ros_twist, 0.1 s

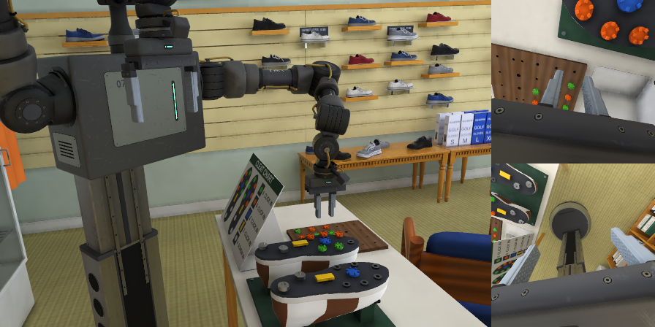R 366 -124 1356, 0 0 -100, 0 -100 0, 110. L 393 395 974, 0 0 -100, -62 -79 0, 31. Base. Camera 908 -529 1442, -64 72 -28, 76 65 -5

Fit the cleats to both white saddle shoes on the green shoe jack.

right_twist: {linear: {x: 0.000, y: 0.000, z: 0.000}, angular: {x: 0.00, y: 0.00, z: 0.00}}
right_gripper: {position: 0.110}
left_twist: {linear: {x: -0.194, y: 0.108, z: -0.161}, angular: {x: 0.00, y: 0.00, z: 0.00}}
left_gripper: {position: 0.031}
cmd_vel: {linear: {x: 0.000, y: 0.000}, angular: {z: 0.00}}
